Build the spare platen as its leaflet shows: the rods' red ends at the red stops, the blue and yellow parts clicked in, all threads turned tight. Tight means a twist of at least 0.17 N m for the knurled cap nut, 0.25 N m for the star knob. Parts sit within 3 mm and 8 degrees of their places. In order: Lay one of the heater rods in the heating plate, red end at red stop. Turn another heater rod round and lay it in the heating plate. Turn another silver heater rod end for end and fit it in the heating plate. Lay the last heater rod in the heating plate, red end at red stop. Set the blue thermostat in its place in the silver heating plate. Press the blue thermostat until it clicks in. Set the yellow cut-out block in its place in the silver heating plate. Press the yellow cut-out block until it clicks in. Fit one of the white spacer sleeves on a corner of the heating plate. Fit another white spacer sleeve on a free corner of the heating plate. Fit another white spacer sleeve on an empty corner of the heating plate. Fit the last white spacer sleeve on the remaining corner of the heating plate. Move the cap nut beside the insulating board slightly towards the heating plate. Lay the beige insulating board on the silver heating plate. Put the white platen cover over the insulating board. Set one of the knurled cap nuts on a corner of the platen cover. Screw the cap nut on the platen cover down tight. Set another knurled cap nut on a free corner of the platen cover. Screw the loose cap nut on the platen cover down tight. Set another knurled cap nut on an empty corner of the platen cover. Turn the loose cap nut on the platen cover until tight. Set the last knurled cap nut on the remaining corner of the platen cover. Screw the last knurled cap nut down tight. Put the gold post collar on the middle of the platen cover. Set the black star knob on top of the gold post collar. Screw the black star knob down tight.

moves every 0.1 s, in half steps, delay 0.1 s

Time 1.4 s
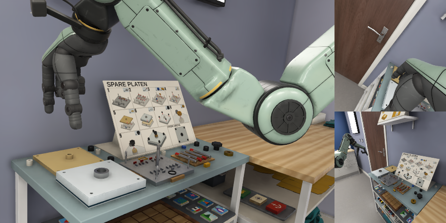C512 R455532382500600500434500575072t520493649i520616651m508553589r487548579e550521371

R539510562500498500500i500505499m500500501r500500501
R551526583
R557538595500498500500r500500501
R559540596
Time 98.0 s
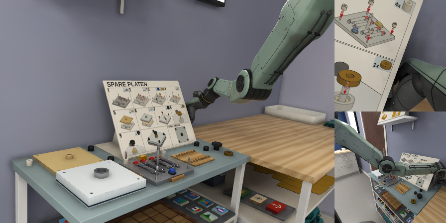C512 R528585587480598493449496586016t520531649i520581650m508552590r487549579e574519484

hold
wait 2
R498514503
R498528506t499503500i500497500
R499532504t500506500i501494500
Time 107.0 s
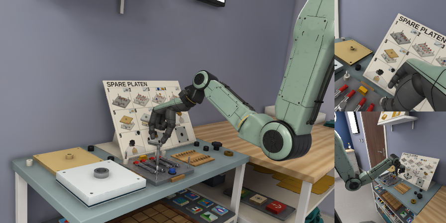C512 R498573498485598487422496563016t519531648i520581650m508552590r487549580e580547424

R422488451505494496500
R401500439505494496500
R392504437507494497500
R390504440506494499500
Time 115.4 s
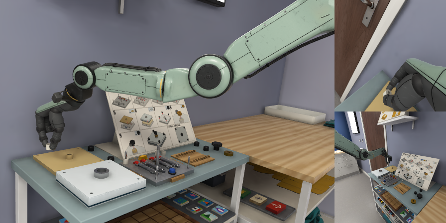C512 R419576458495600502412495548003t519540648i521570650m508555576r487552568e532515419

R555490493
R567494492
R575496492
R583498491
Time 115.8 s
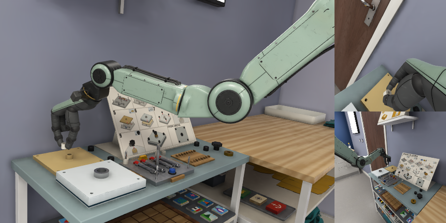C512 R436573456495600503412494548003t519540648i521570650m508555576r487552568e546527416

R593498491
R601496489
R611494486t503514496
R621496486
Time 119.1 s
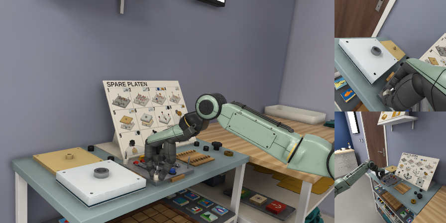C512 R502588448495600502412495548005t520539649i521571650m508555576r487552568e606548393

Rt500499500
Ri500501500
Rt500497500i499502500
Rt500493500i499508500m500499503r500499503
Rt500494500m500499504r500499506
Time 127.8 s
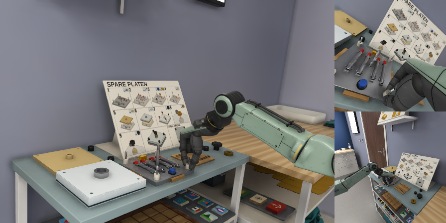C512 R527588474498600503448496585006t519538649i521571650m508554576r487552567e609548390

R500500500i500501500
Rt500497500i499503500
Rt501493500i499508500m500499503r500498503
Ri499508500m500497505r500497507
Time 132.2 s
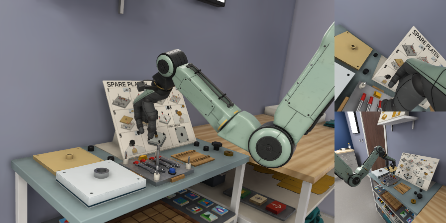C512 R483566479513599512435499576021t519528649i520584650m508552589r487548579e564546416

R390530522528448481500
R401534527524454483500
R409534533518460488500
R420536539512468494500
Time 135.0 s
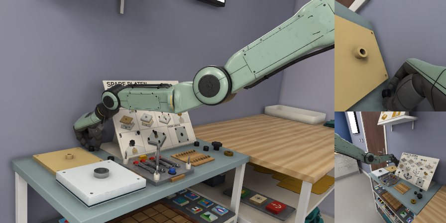C512 R437592504509591541405496530009t518535649i521572650m508552587r487549577e535518435

R500486500i502485495m500500496r500500497
R501470498500502500500t503516496m500500496r500500497
R510460490500510500500t502512497i501490497m500500496r500501497
R519462477499520502500t502508498i501494498m500500496r500501497
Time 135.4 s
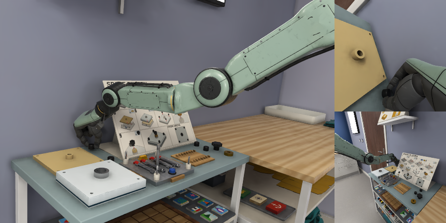C512 R437587504510591541405496531008t518535649i521572650m508553582r487549573e537521433

R530476462500534500500i501493498m500500496r500501497
R537494455501542498500t502510498i501491498m500500497r500501497
R532516462501536498500t502511497i502489497m500501497
R522530476501524498500t502513497i502487496r500501498
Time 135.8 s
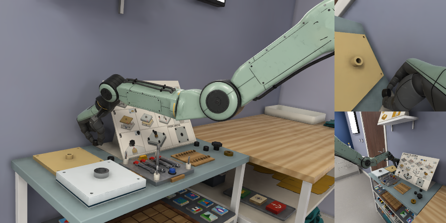C512 R445584496519591537416495554008t519535649i521573650m508553578r487550569e540528425

R511536488501512498500t502514496i503486495r500502498
R504536495t502516496i503484495
R500522500t501511497i501489497
Rt501507498i500493498
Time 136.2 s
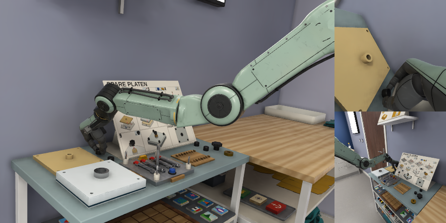C512 R447591493522591536420496560008t519536648i522572650m508554576r487552567e539528424

Rr500499501
hold
R500500500t501506499i501495499
Rt500502500i500498500r500501500
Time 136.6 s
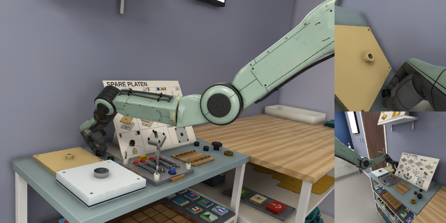C512 R447591494522591536420496560009t519535648i521573650m508554576r487551568e539528424

Rt500499500i500501500r500501499
hold
R500500500t500499500i500501500
Rt500499500i500501500
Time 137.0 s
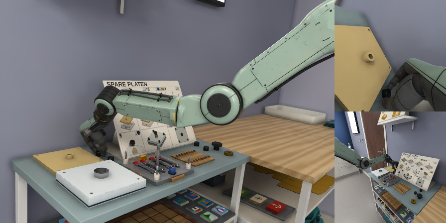C512 R447592494522591536420496560012t519533649i521574651m508554576r487552567e539528424

Rt500497500i499503500
Rt501493500i499508500m500500502r500498504
Rm500497505r500497507
Ri499505499m500499508r500497509
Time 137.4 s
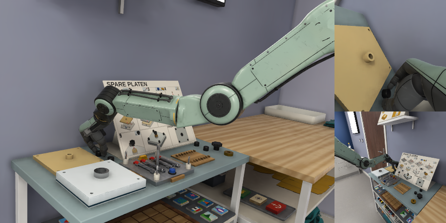C512 R447591494522591536420496560020t519528649i520581651m508553578r487550571e539528424

Rm500500505r500498508
Rm500500503
Rt501499500m500500503r500500503
hold
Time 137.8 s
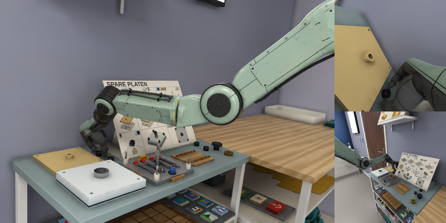C512 R447591494522591536420496560021t519527648i520583650m508552585r487548579e539528424

R500498500m500500503r500500501
R500484500m500500503
R500468500t500501500
R500466497t500502500m500501502
R500472497t500503500m499501502
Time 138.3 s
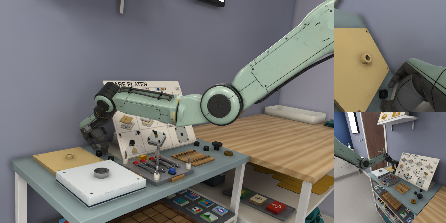C512 R447587494522591536420495560022t520527648i520583650m508552588r487548579e539528423

R500482500
hold
hold
hold
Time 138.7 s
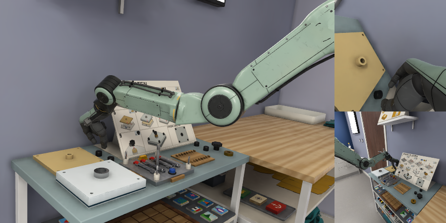C512 R447584493522591536420496560019t520529648i520583650m508552589r487548579e539528423

hold
Rt499496501i500506502m500500505
R500500500499500502500t499483503i500520503m499504525
Rt499469501i507532501m498529549
Rt500466499i507531498m498557552
Rt501473496i505521497m500567534
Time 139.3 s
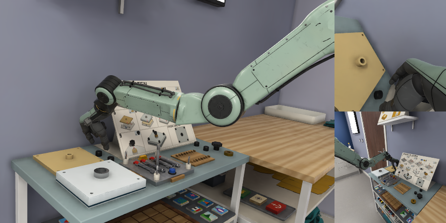C512 R447584493522591536420495560061t519507651i523609652m506565628r487548579e540528423

Ri506511497m502543511
Rm503523501
hold
hold
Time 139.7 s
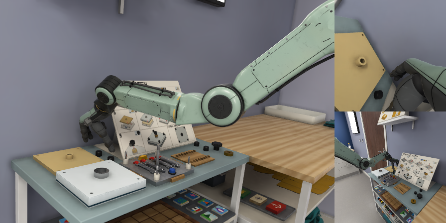C512 R447584493522591536420495560115t520487647i530620651m508623650r487548579e540528423

hold
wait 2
R500496500t500507501i500503499m500499500
R498490499t500510501i500499499m500496500
R497484498t500512501i500496499m500492500
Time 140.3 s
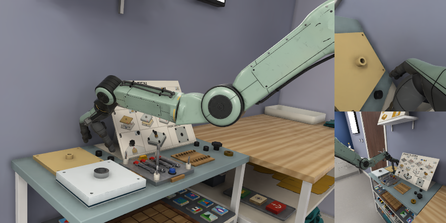C512 R447583493522591536420495560113t520490648i530620651m508625650r487548579e540528423

R496478495497500500500t499511501i500493499m500490500
R491474489492500504500t499511500m500489500
R483476483490498507500t500511500i501494499m500489500
R478486476487496508500t500512500i501493500m500489500
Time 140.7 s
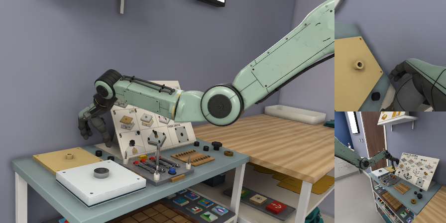C512 R445579491519593532420496560088t519505649i530612650m508613650r487548579e539528423

R474494471484496508500t500511500i500491500m500489500
R472496470483496510500t500511500i500490500m500489500
R472498470483496513500t500510500i500489500m500489500
R474498471483496513500t500508500i500489500m500489500
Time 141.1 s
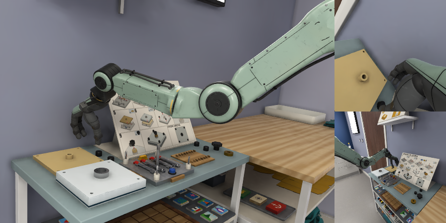C512 R438577485512597522419497558063t519518649i531600650m508599650r487548579e538527424

R472498470482496512500t500508500i500489500m500489500
R472498470483496510500t500502500i500489500m500495500
R474500471485496511500t500502500i500494500m500495500
R478504476486498509500t500502500i500496500m500496500
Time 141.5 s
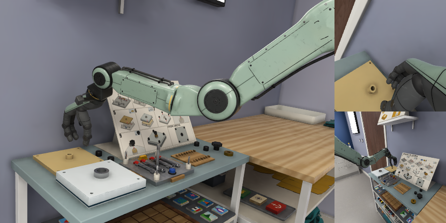C512 R432577477503599510417497556043t519525649i531587650m508588650r487548579e537525424

R483510483489498509500i500498499m500497499
R488514489493498507500t500499500i500499500m500499500
R495516494t500501500i500499500
R497512498499500502500t500506499i500497500m500497500r500500499
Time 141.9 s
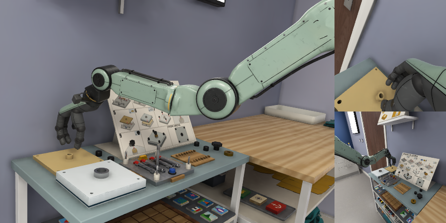C512 R428580474498600503417497555039t519526649i531584650m508585650r487548579e536525425

R500510497t500501500i500500499m500499500r500500501
R500508500t500501500i500501500
R500506500t500498500r500500501
Rt500499500
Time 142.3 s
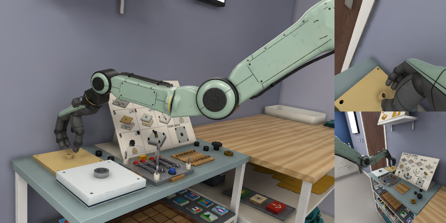C512 R428582473497600502417496555036t519529649i531584650m508584650r487548580e536525425

hold
hold
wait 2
R500516500
R500530500t500501500i500498500m500499500
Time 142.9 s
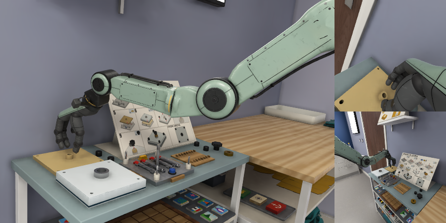C512 R428583473497600502417496555037t519528648i531584650m508584650r487548580e536525425

R500532500499498502500t500504500i500495500m500495500
R500526500i500495500
R503516500500500500500t500504500i500495500m500495500
Rt500504500i500494500m500495500
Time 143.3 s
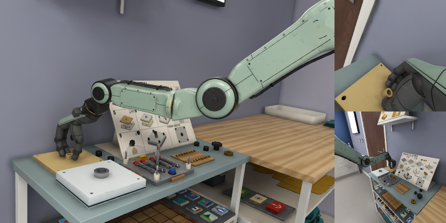C512 R428589473497600502416496554028t519532648i531579650m508579650r487548580e536524425

R500504500i500495500m500495500
Rt500504500i500494500m500495500
Rt500504500i500494500m500495500
Rt500504500i500499500m500495500
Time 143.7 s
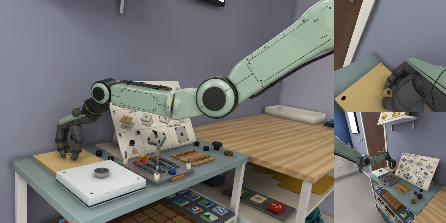C512 R428589473497600502416496554019t520535649i531573651m508573650r487548580e536524425

Rt500505500m500500499
Rt500505500m500501500
Rt500503499i499495499m500497499
Rt501509497i499491498m499492498r500500497
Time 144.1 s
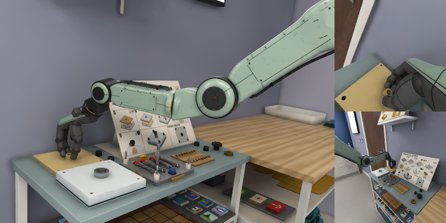C512 R428588473497600502416496554017t520538649i531574651m508574650r487548580e536524425

Rt501516495i498488497m499488496r500500496
Rt502518494i498489496
Rt502519494r500500496
hold
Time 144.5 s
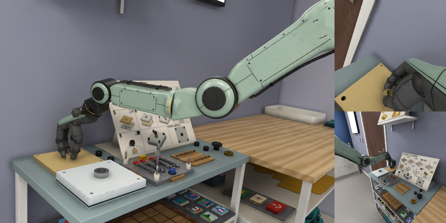C512 R428589473497600502416496554013t519538648i531571650m508571650r487548575e536524425

R500500500r500500497
R500484500i498490497r500501497
R503462500
R504434498m500491496r500501497
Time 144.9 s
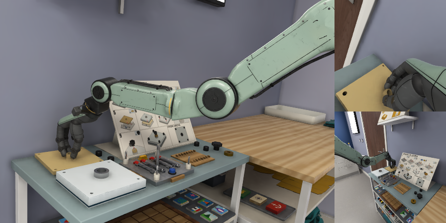C512 R428584473497600502416496554013t520538648i531571650m508570650r487549571e537525425

R508418499
R517412497r500501497
R525416496
R535422493
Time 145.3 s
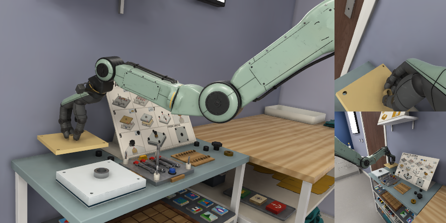C512 R432565472496600502416496554013t520538648i531571650m508570650r487550568e539527424

R543426492t500518494r499502499
R554436490
R564444487
R572456485
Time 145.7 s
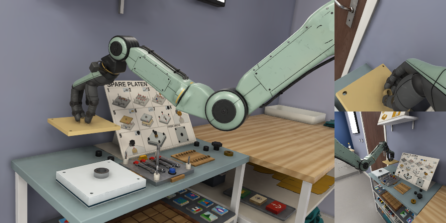C512 R443553470496600502416495554013t520538648i531571650m508570650r486552568e544532423

R578466485
R581476484
R582482485
R585488488
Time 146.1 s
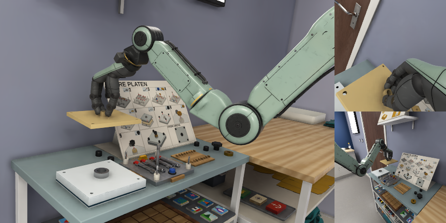C512 R460547466496600502416495554013t520538648i531571650m508570650r486552568e554540420

R586492490
R585498495
R585506502
R583516508
